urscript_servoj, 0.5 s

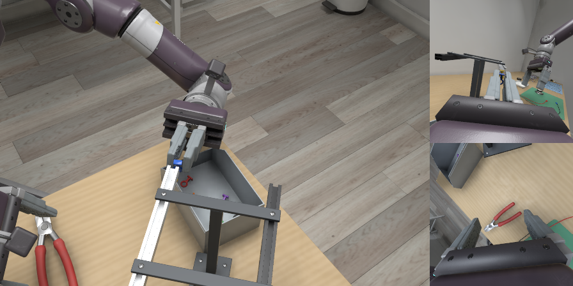R joints 17 29 2 105 36 43 122, 495 -229 933, 22 35 -91, 28 -92 -29, 94. L joints -3 69 35 17 -73 -89 -121, 631 -51 982, 12 -96 25, -99 -12 3, 12. Torso joints 633. Camera 784 -414 1481, -18 62 -76, 94 33 5
servoj([0.2981, 0.5126, 0.0418, 1.8291, 0.6278, 0.7469, 2.1320]) # right
rq_move(0) # right
servoj([-0.0471, 1.2038, 0.6158, 0.3020, -1.2655, -1.5610, -2.1180]) # left
rq_move(222) # left
set_torso([0.633])

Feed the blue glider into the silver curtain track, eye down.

servoj([0.2986, 0.5140, 0.0378, 1.8299, 0.6267, 0.7496, 2.1332]) # right
servoj([-0.0722, 1.2565, 0.5619, 0.3105, -1.1995, -1.5795, -2.1348]) # left
rq_move(248) # left
